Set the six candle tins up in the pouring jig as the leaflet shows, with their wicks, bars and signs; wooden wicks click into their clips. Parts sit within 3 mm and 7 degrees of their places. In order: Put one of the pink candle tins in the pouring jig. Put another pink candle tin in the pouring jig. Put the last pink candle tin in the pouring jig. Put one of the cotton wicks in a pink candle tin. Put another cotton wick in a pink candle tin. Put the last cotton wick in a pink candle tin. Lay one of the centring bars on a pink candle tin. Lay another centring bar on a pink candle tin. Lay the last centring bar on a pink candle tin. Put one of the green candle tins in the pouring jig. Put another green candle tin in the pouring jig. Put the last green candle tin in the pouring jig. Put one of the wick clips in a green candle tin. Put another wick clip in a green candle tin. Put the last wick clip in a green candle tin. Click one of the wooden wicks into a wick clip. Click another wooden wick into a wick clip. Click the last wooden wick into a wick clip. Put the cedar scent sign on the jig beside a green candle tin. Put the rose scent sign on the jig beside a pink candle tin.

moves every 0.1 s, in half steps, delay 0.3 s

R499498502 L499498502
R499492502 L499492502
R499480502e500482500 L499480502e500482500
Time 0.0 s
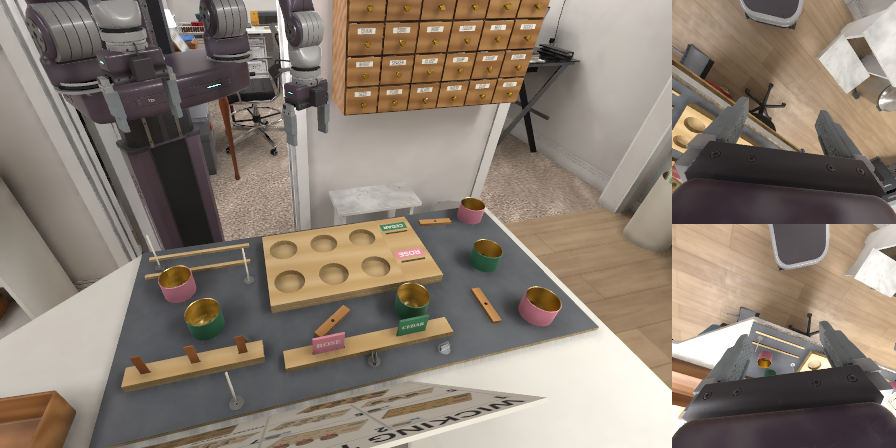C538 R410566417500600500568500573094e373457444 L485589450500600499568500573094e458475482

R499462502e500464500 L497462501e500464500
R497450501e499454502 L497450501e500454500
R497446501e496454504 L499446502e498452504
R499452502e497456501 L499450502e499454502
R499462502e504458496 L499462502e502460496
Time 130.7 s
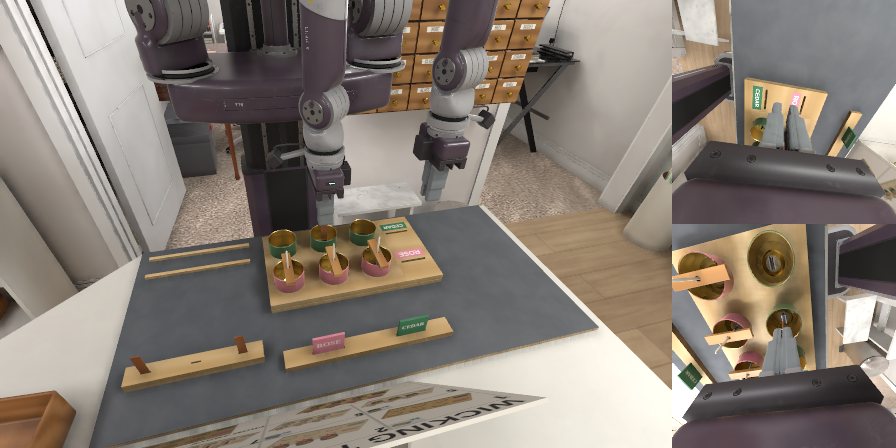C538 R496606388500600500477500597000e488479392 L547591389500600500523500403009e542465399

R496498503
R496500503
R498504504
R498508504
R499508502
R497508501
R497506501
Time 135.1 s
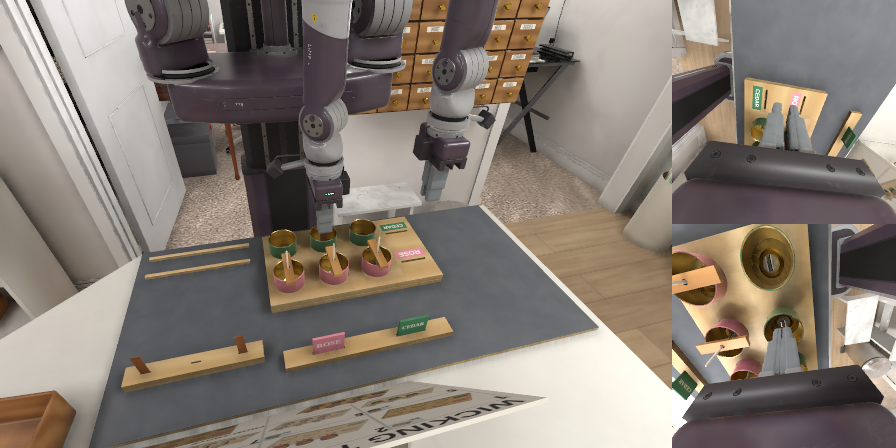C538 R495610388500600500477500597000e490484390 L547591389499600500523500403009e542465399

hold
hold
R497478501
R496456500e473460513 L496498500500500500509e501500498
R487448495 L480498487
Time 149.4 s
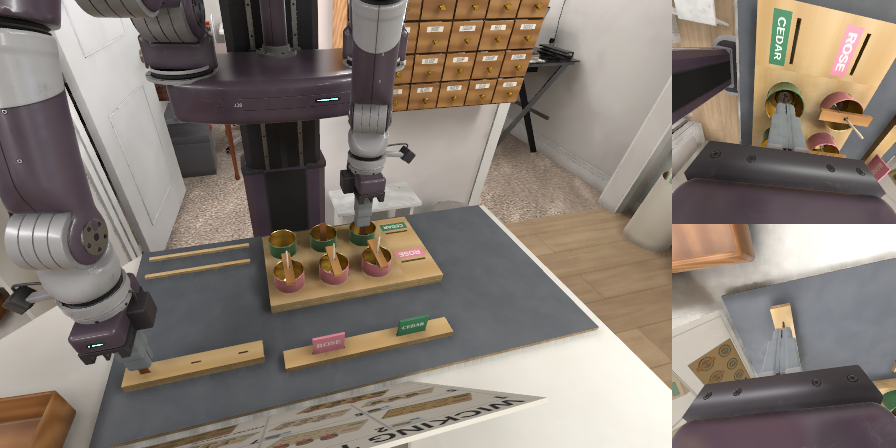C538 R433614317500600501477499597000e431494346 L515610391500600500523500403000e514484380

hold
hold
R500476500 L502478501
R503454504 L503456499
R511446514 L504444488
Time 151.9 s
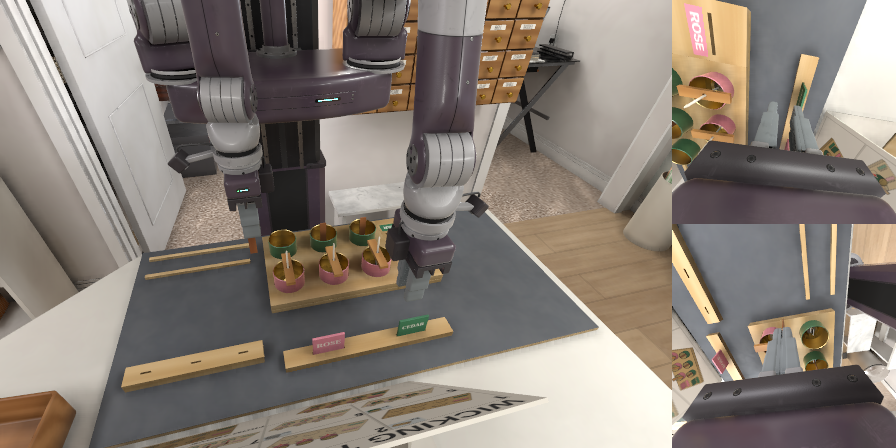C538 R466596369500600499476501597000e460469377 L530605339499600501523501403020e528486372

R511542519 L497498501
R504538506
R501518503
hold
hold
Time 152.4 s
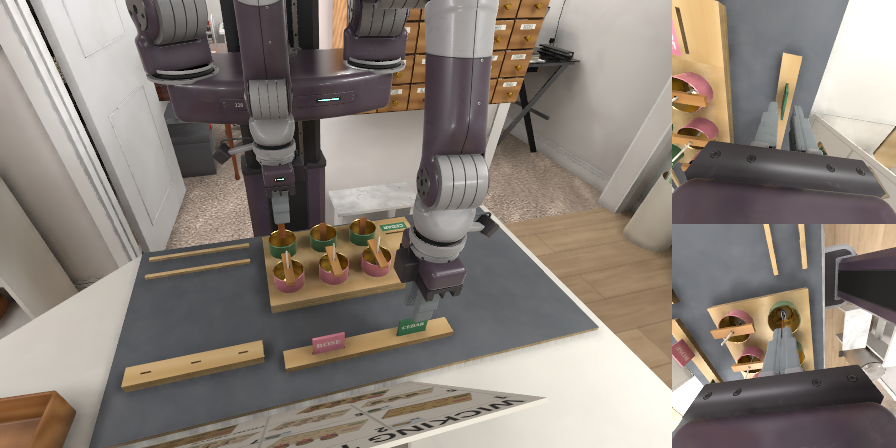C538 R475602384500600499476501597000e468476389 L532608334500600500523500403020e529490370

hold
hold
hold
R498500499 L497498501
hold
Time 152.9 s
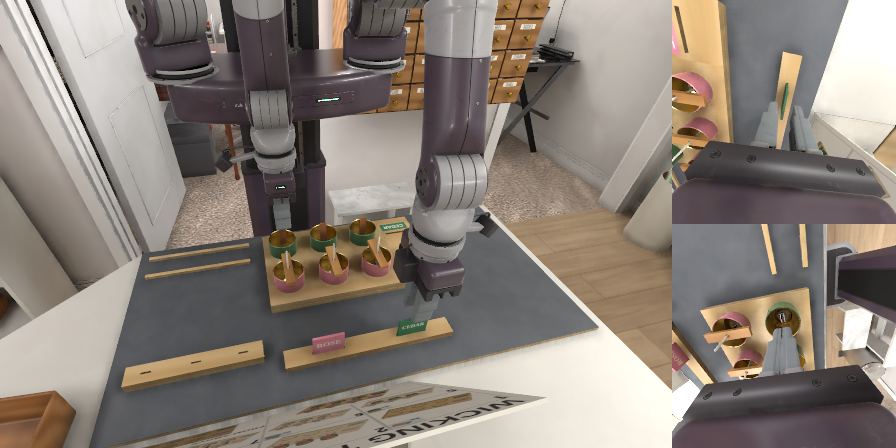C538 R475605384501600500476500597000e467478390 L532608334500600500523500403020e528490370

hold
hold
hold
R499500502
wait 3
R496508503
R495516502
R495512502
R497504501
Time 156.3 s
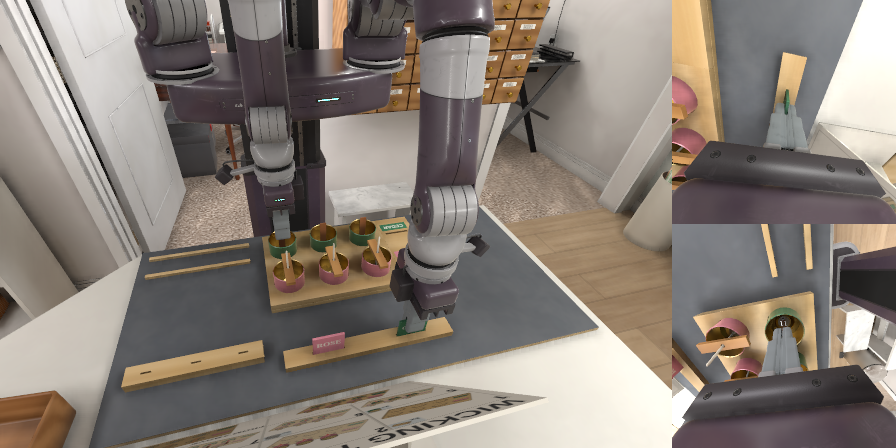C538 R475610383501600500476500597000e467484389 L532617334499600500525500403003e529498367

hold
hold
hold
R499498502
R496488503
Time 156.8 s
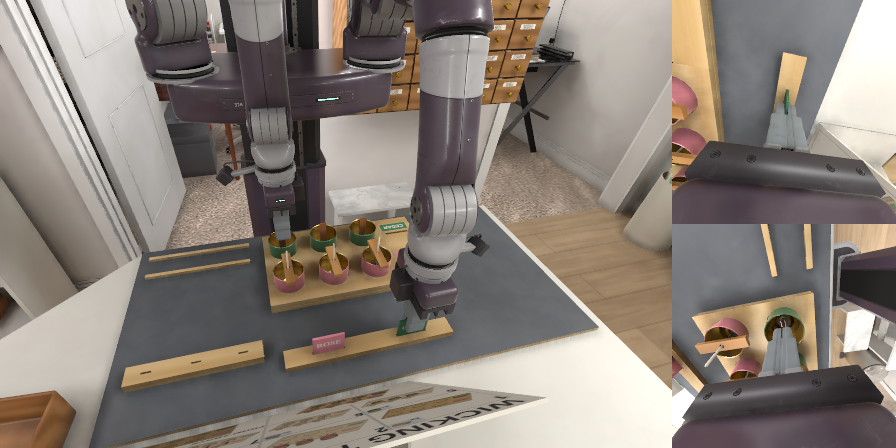C538 R475611383501600500476500597000e467485389 L532617334500600500525500403003e529499367

R499488502
hold
hold
hold
hold
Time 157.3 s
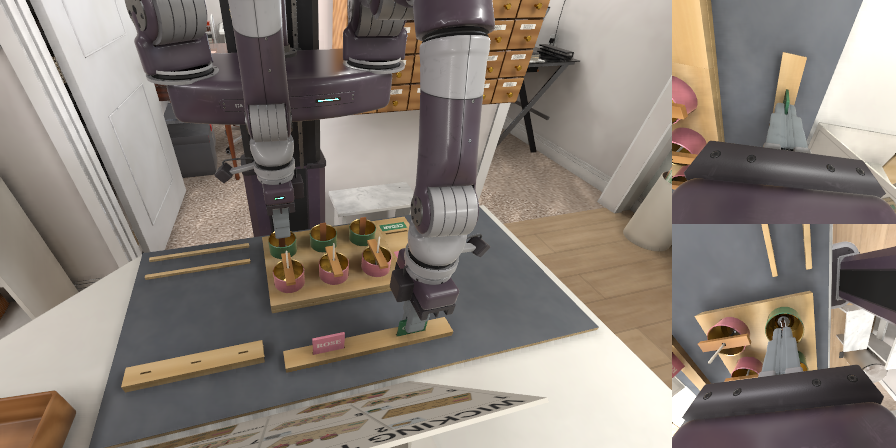C538 R475609383501600500476500597000e467483389 L532617334500600500525500403003e529498367

R497498501
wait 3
R500506504
R500512504
hold
R499502502
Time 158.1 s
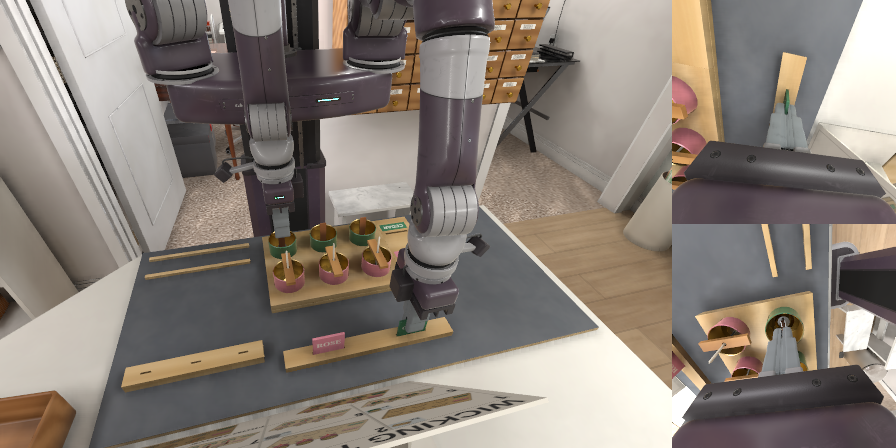C538 R475609383501600500476500597000e467483389 L532617334499600500525500403003e529498367

hold
hold
R499500502500500500515
hold
hold
hold
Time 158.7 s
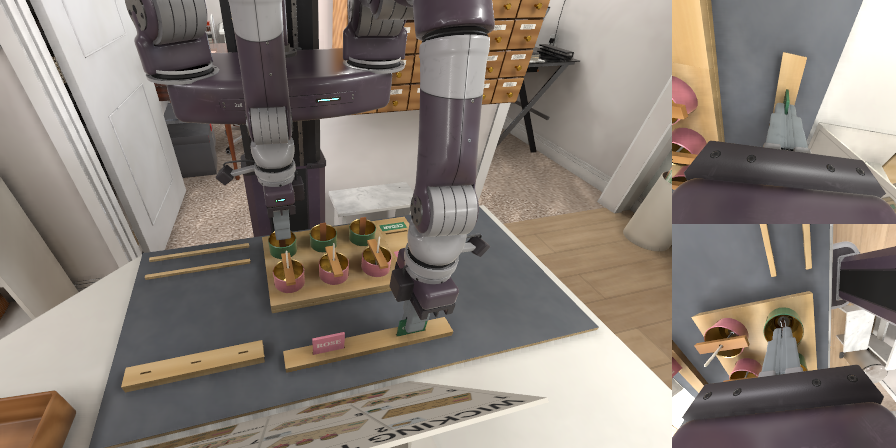C538 R475611383501600500476500597000e467484389 L532617334499600500525500403003e529498367

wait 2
R499478502 L499476502
R500456500 L499454506
R503444490 L500442522
R507444481500500500505 L500446540
R512456472 L502456546500500500500
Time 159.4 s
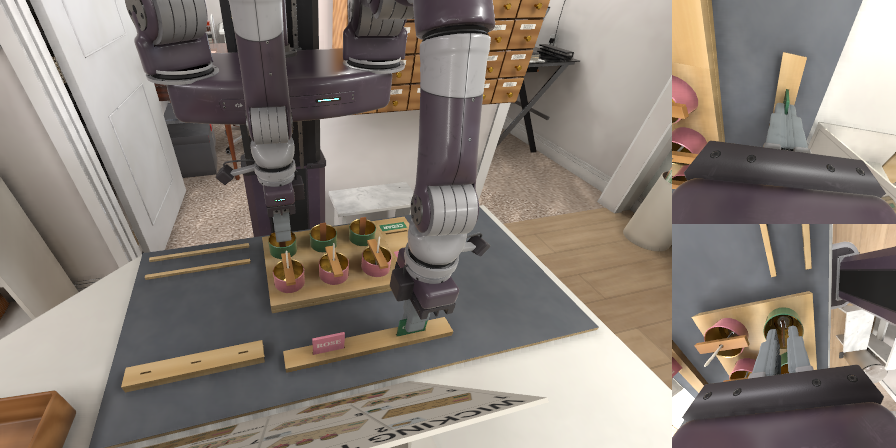C538 R475609383501600500476500597015e467483389 L532615334499600500525500403003e529497368

R513472466 L502468546
R515482463 L502474546
R515484463 L502478546
R515486465 L500480545
R512492468 L500482540
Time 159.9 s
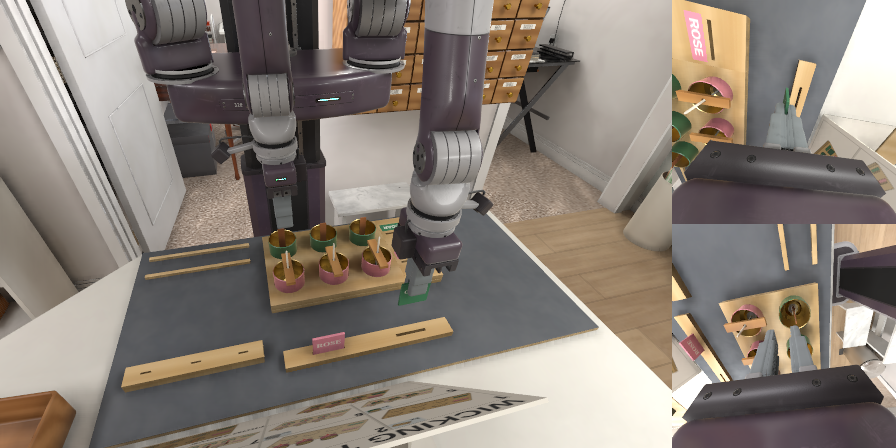C538 R477597378501600500476500597020e469471384 L532603342500600499525499403003e529483373

R510496471 L500484536
R510496471499500502500 L500486536
R509496469 L501486534
R509496469 L501486534
R513498466 L499486538
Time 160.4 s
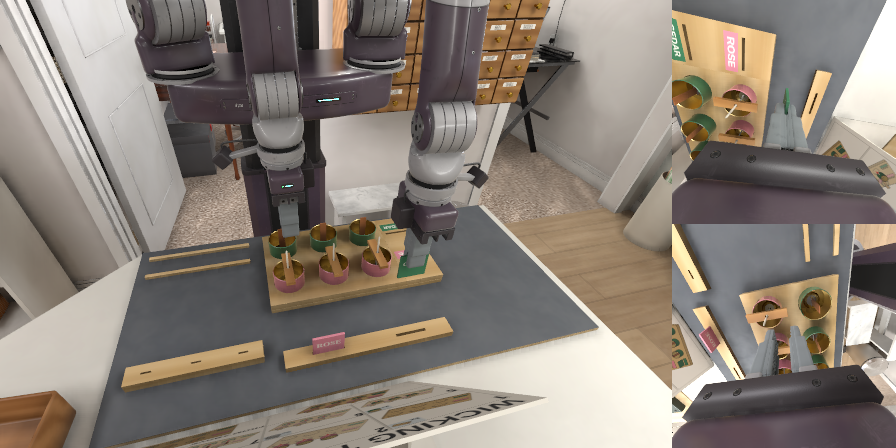C538 R481595369502600500476500597020e472469376 L533599352500600499525500403003e530476377

R524504445 L501492565
R533512418 L504500594500502500500
R537524409 L503512609
R537536409 L501522608
R535544413 L500536601
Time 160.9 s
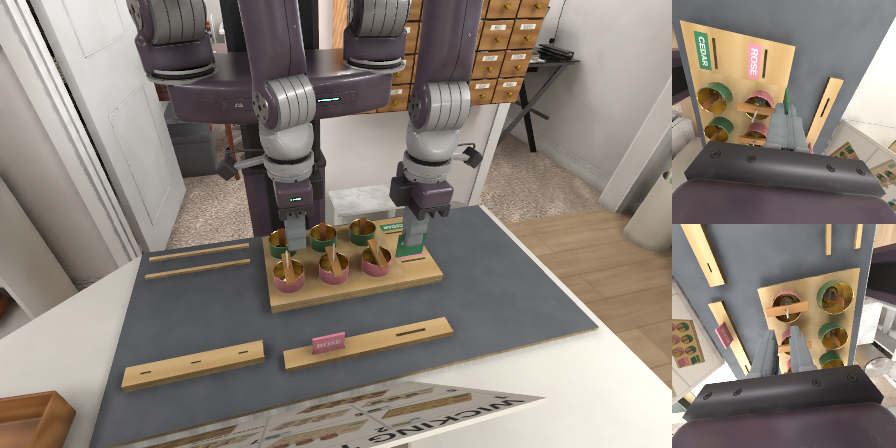C538 R485595358500600500476500597020e471471373 L533596363500600499525500403003e531471381

R534542416e504544479 L501546590e529556488
R526534430e506564471 L500548572
R520526447 L500542549
R510516471 L499526524
L498508508
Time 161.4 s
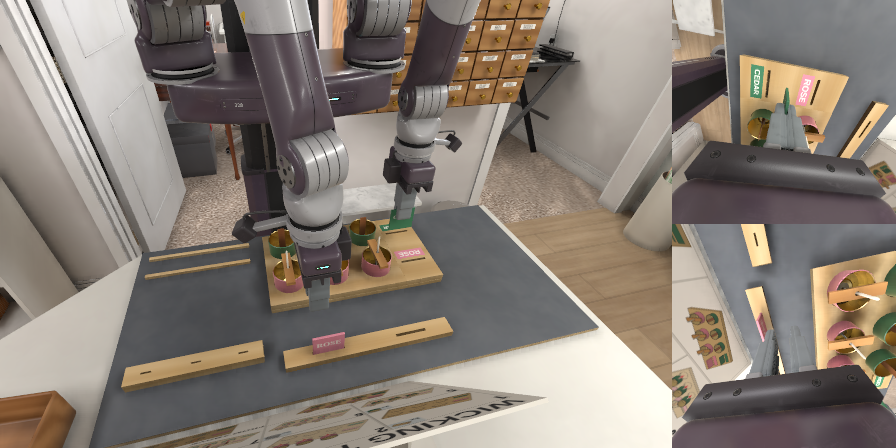C538 R495604335500600501476499597020e473487363 L534604389499600500524500403003e537477380

hold
hold
hold
hold
hold
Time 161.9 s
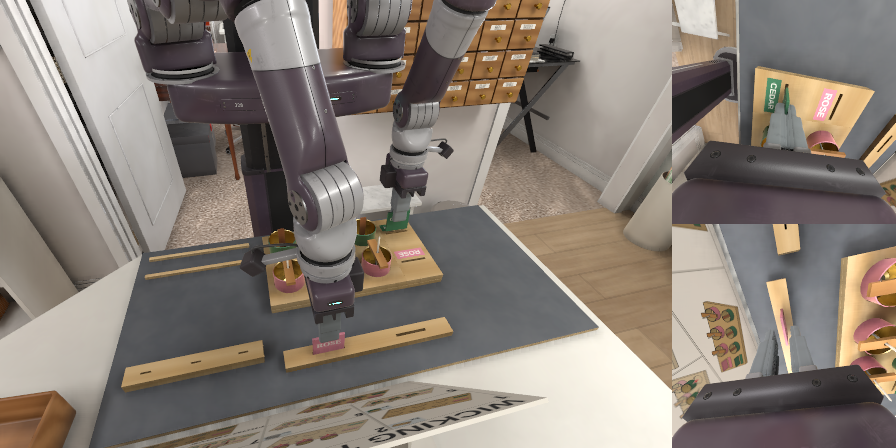C538 R499608327500600500476500597020e473494360 L535610396500600500524500403003e540485379

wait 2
L501502503
L503504504500502500500
hold
L499500502
hold
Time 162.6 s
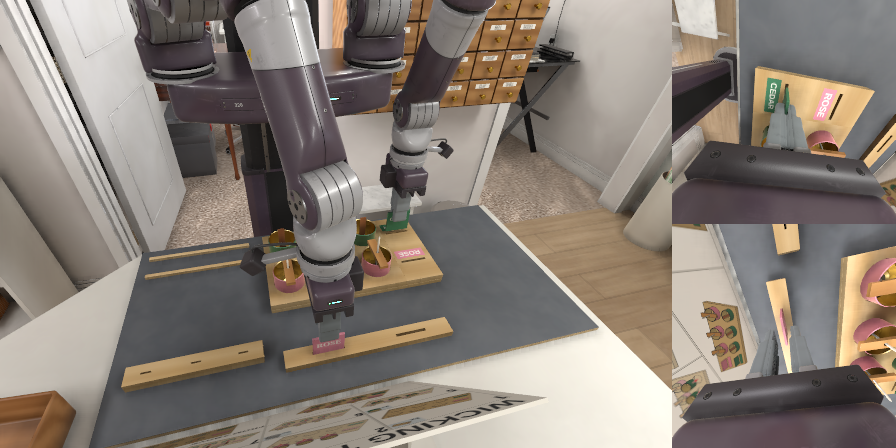C538 R499608327501600500476500597020e473494360 L535610396500600500524500403003e540485379

hold
R501510503 L499504502
R505524503 L501508503
R504534502 L499510502
R502534501 L499508502
R499530502
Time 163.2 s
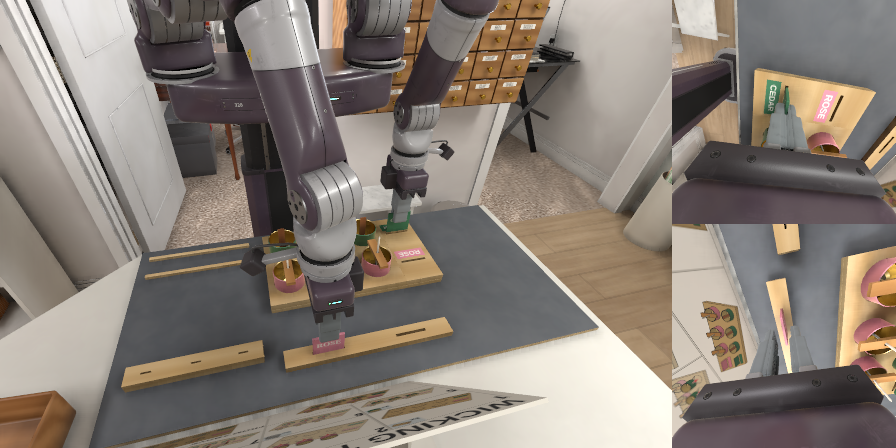C538 R499608327501600500476500597020e473495360 L535611396500600500523500403003e541486378

R496522503
L497500501
R499502502
hold
R499498502500500500480 L499498502
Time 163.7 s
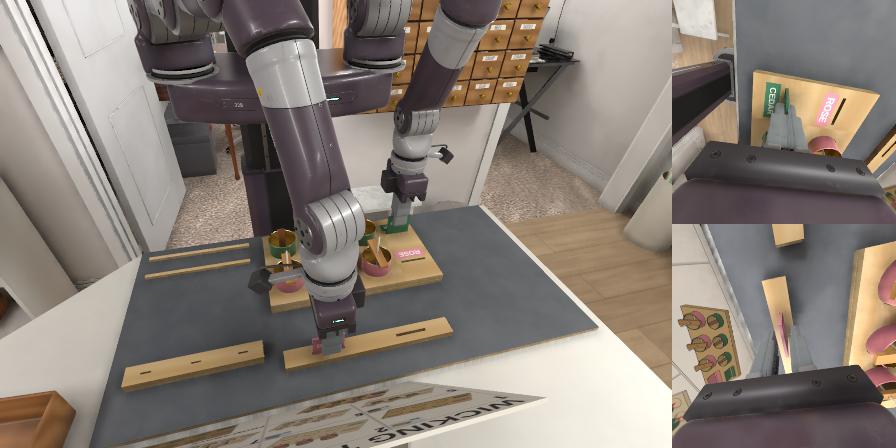C538 R500616327500600500476500597020e475502359 L535613396500600500523500403003e541489378

hold
hold
hold
hold
hold
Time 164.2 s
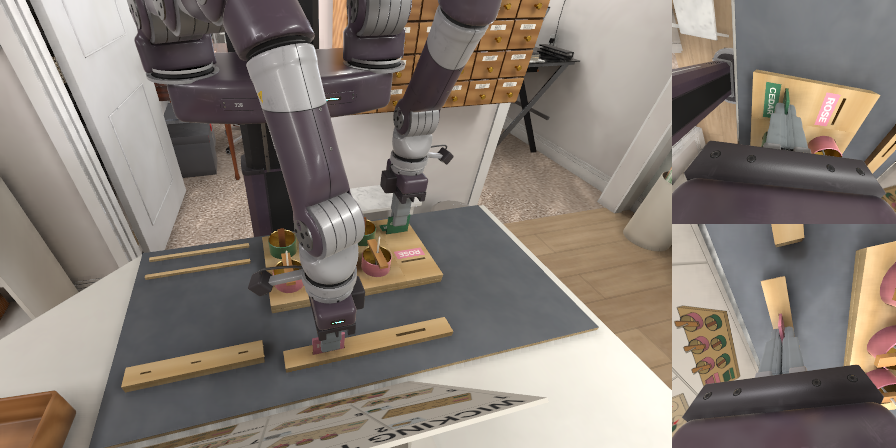C538 R500617327500600500476500597003e475503359 L535613396500600500523500403003e541489378

hold
L499504502
L499510502
L499508502
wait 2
L497500501500500500513
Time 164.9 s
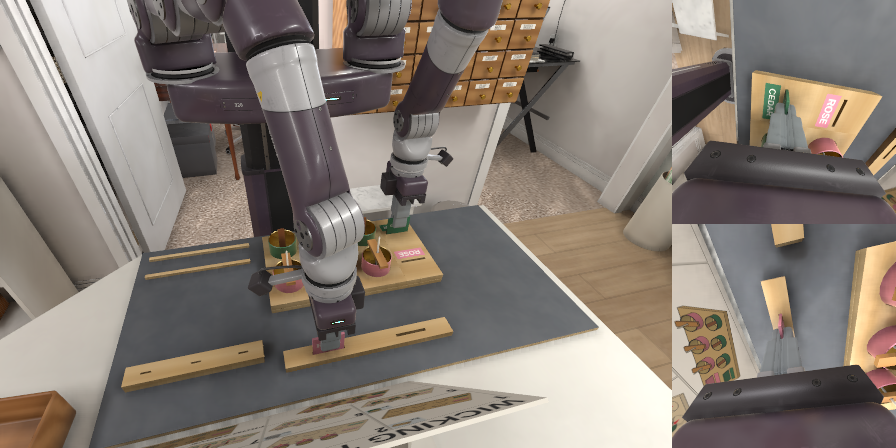C538 R500617328500600500476500597003e475503359 L535615396500600500523500403003e541490377

hold
L499498502
hold
hold
hold
R497496501 L497496501
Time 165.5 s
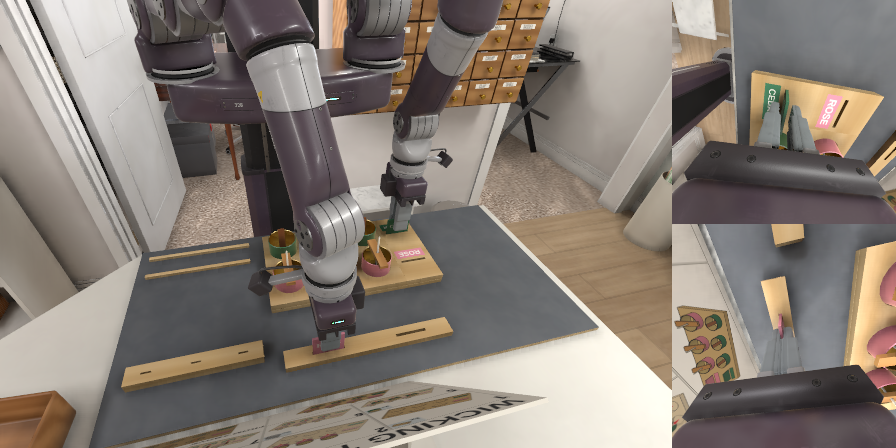C538 R500617328500600500476500597003e475503359 L535615396499600500523500403016e541491377

R497478501 L497476501
R501458503 L501456503
R509450513 L512446508
R520452528 L526448515500500500540
R538458549 L551456524500500500540e556450558
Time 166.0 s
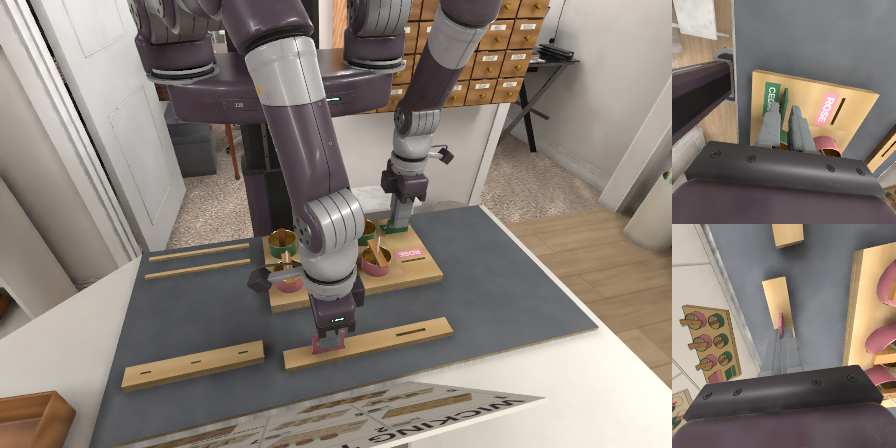C538 R499615327500600500476500597003e475501359 L535612396499600500523500403016e541489378

R555464564 L576464532500500500540e577456573
R565468576 L593466538500498500540
R568466579 L598464541
R565466580 L597466538
R564466577 L587468535
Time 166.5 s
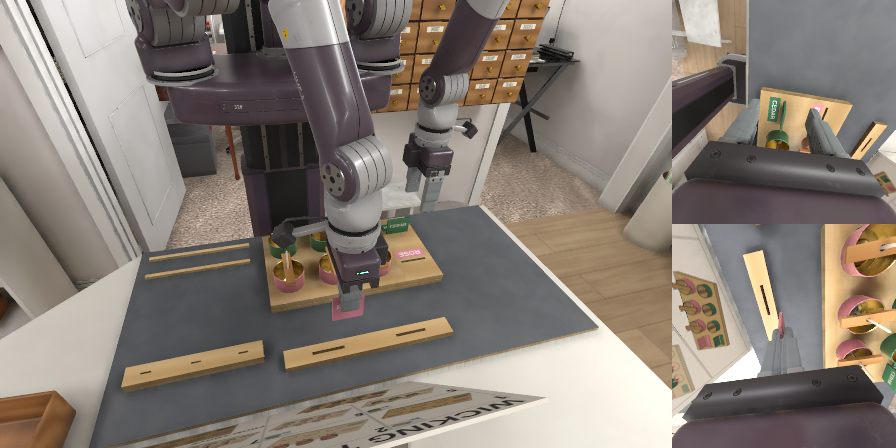C538 R509604338500600499476501597003e479491366 L548600401499600499523499403079e552475391

R565476580 L569472528
R567486581 L551478519
R566502578 L527488509
R563516575
R552538565
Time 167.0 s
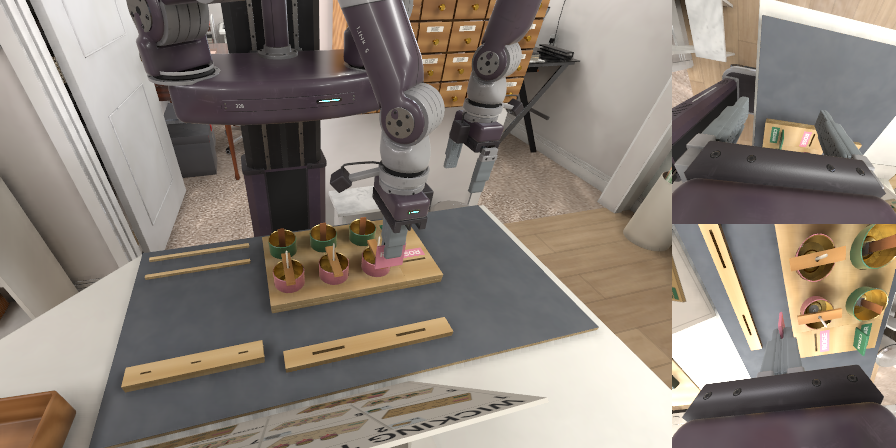C538 R526596359500600499476500597003e488485381 L570592410499600499524499403094e567466412

R539554551
R524556532
R513546518
R504526509
R500508504
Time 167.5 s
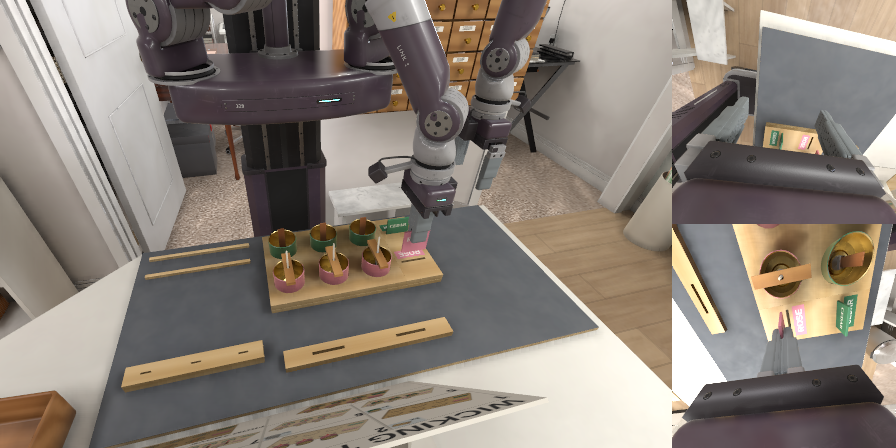C538 R540605375499600500476500597003e498493391 L573592411500600500524500403094e567464414

hold
hold
R497498501
hold
hold
R496498500
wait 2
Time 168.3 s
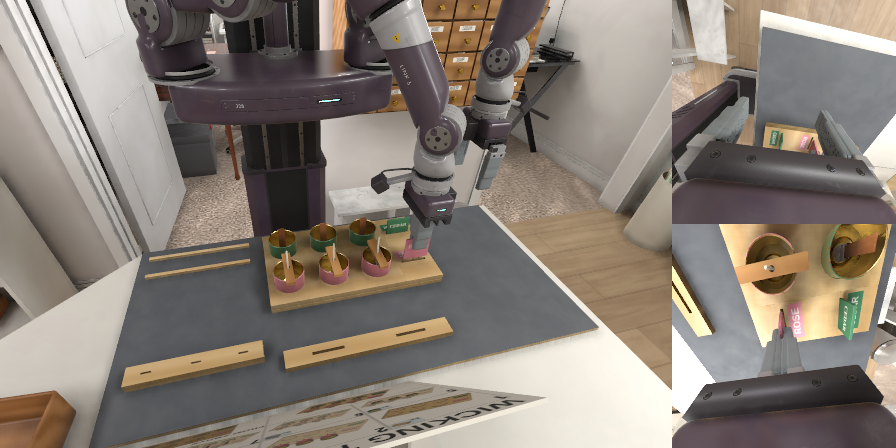C538 R541610377500600500476500597003e500498392 L573592411500600500524500403094e567464414

L496500503
hold
hold
hold
hold
hold
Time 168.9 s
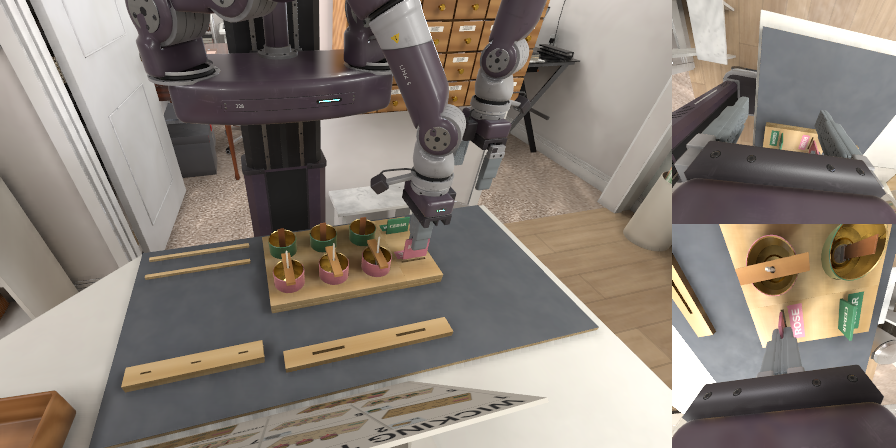C538 R541610376500600500476500597003e500498392 L573592411500600500524500403094e568465414

R496504503
R497512505
R497516505 L497498501
R498512504
R497506501
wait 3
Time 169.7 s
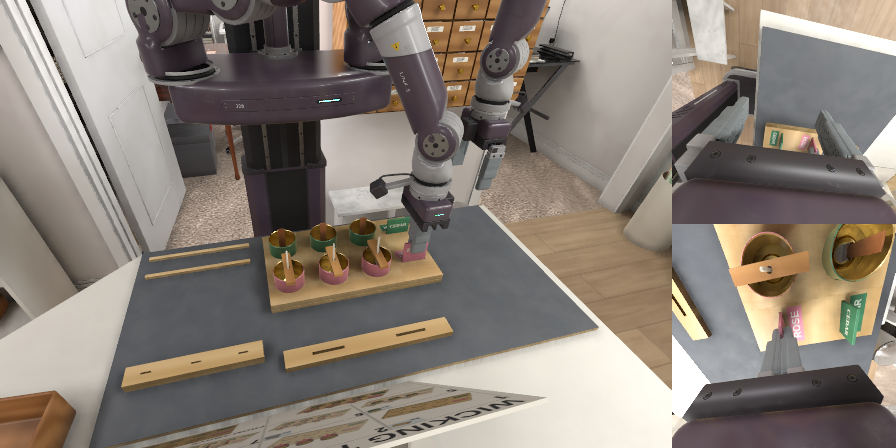C538 R541613377500600500476500597003e501500392 L573592410500600500524500403094e567465414

R496506503
R496510503
R497508501
hold
hold
hold
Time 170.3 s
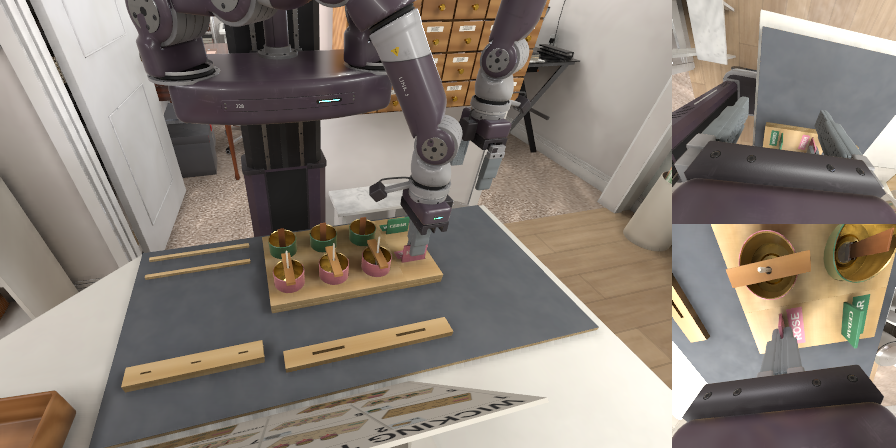C538 R541614377500600500476500597003e501502392 L573592411500600500524500403094e568465414

R499498502500498500513
hold
R496498503500500500500
hold
R497498501
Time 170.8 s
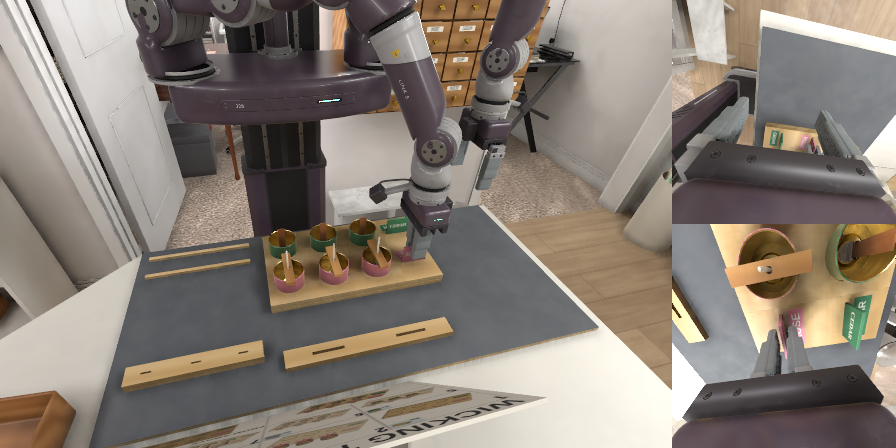C538 R541615377500600500475500597016e501502392 L573592410500600500524500403094e567465414

hold
hold
hold
R497478501
R496456500
R489438495
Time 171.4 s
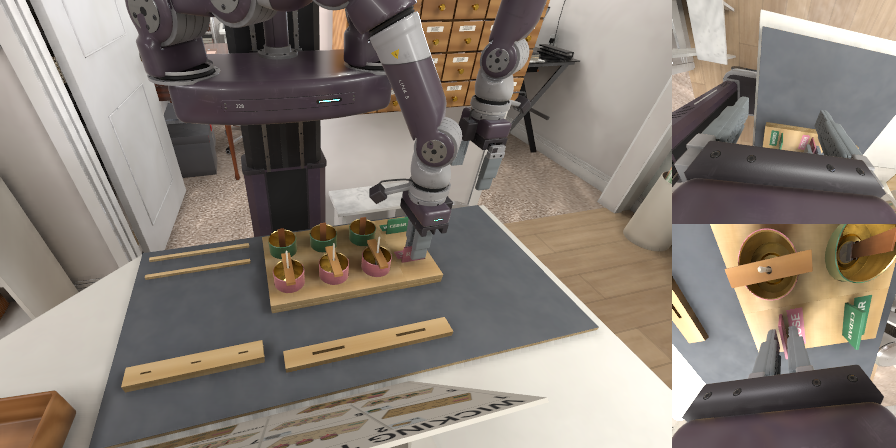C538 R541615377500600500476500597016e501502392 L573592410500600500524500403094e568465414

R480434487500500500540
R462432474500500500540
R444440460500500500540
R431454450500500500540
R423470443499500502538
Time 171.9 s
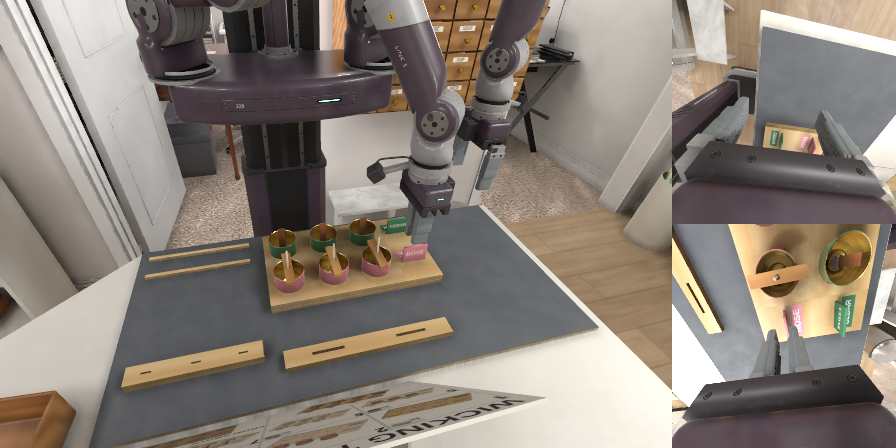C538 R538602375501600500476500597031e498492392 L573592411499600500524500403094e568465414

R419482439
R415492437
R412496435
R410496434
R410494434
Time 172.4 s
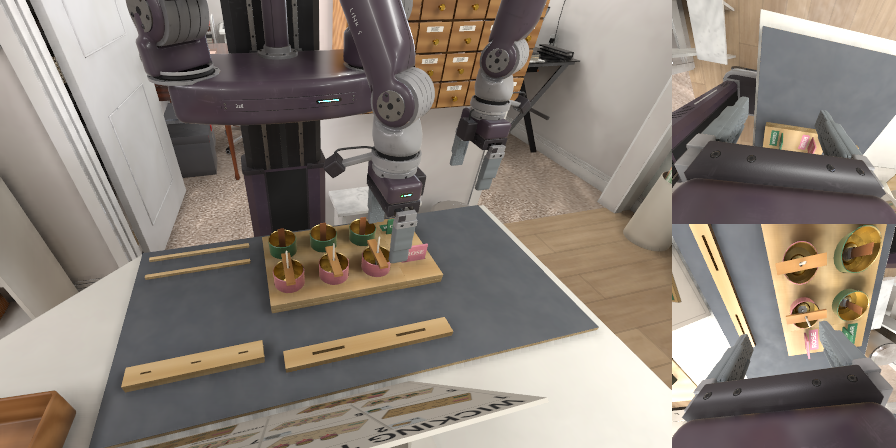C538 R520593360501600500475500597094e487480383 L573592411500600500524500403094e568465414

R410496434
R410496434
R412496435
R415494437
R420494441
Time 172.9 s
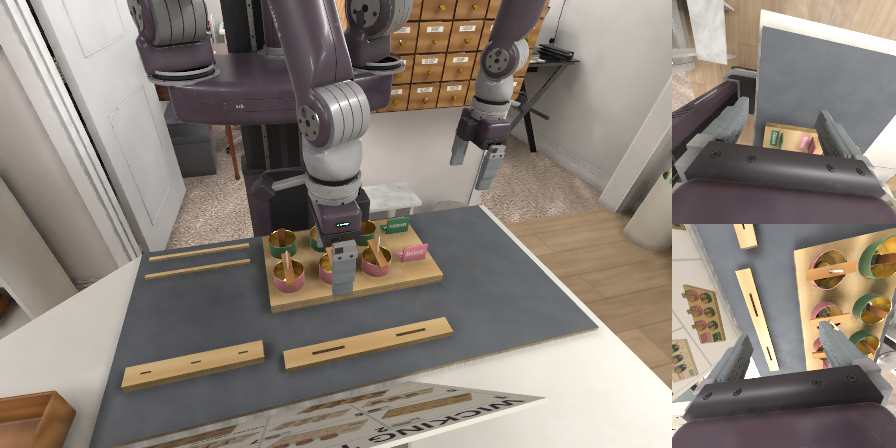C538 R498592343501600500475500597094e474476371 L573592411500600500524500403094e568465414

R434496453
R454498468
R474500485
R489498495
hold
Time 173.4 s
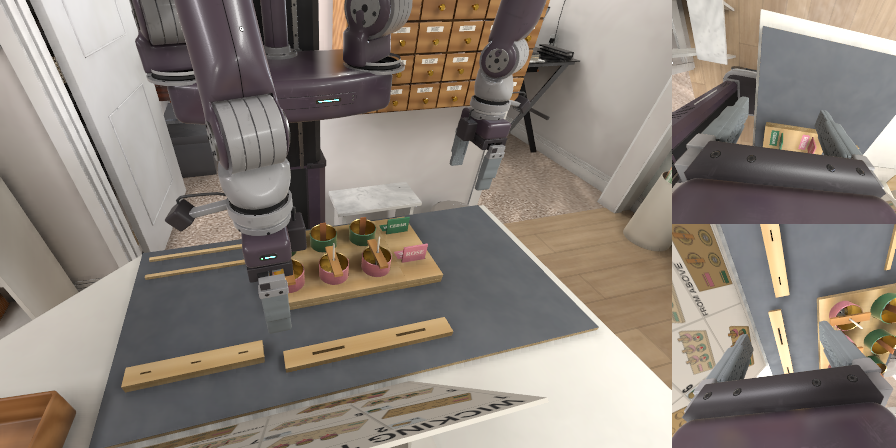C538 R480591328501600500476500597094e461476362 L573592410500600500524500403094e568465414

hold
hold
hold
hold
hold
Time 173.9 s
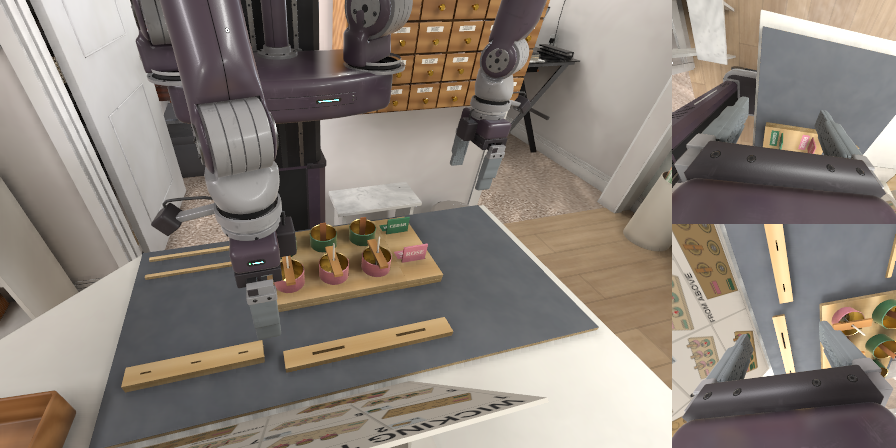C538 R478591326500600500475500597094e459477361 L573592411500600500524500403094e568465414

hold
hold
hold
hold
hold
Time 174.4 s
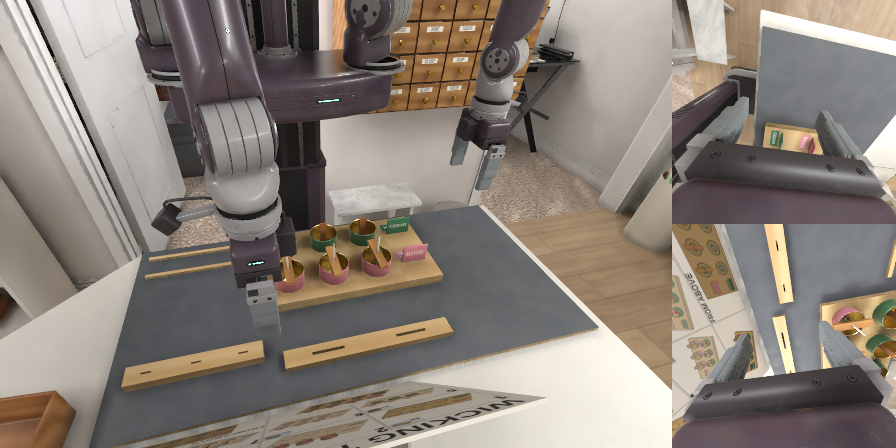C538 R478591326500600500476500597094e459477361 L573592411500600500524500403094e568465414

hold
hold
hold
hold
hold
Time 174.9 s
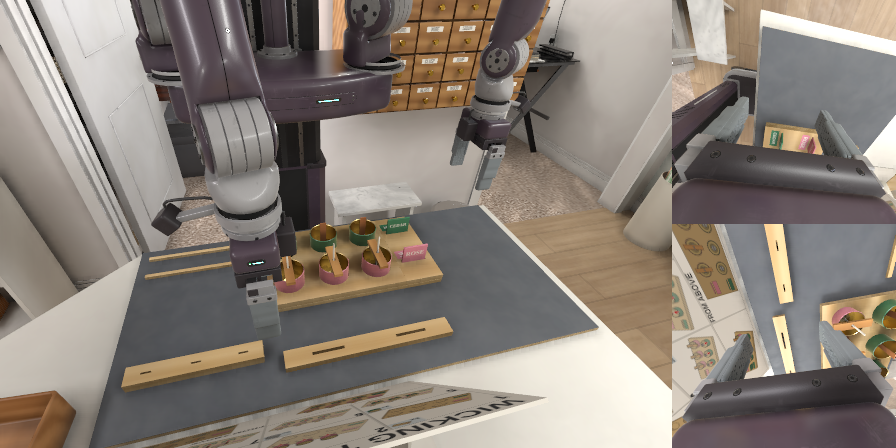C538 R478591326500600500476500597094e459477361 L573592411500600500524500403094e568465414

done
